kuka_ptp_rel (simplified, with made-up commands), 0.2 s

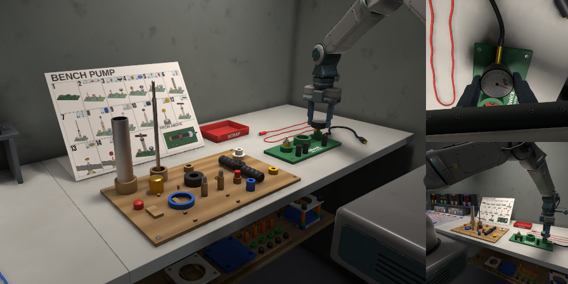R joints 40 59 17 71 -18 53 -126, 606 -322 63, -1 0 -100, -96 -28 1, 50. Torso joints 543. Base. Camera -61 591 386, 77 -54 -34, -58 -81 0

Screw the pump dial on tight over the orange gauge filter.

PTP_REL {A1 -2.71, A2 -0.87, A3 -4.99, A4 0.64, A5 5.16, A6 -1.31, A7 19.42}
GRIP(40.0)
